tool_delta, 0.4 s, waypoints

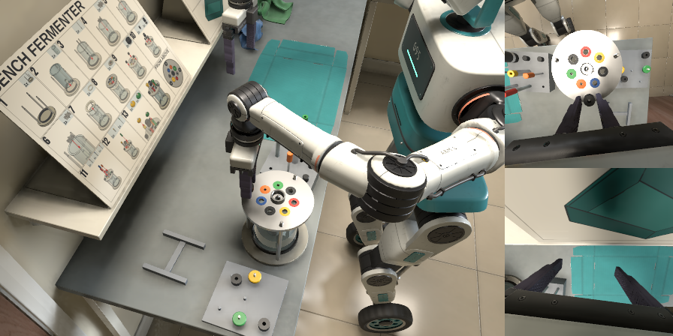R -31 741 1031, 0 100 0, 41 0 91, 128. L -7 775 580, 0 100 0, -20 0 -98, 36. Base. Camera 973, 0 77 63, 100 0 0

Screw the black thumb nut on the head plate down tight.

R500500500 L500500500500500399500 B500500500
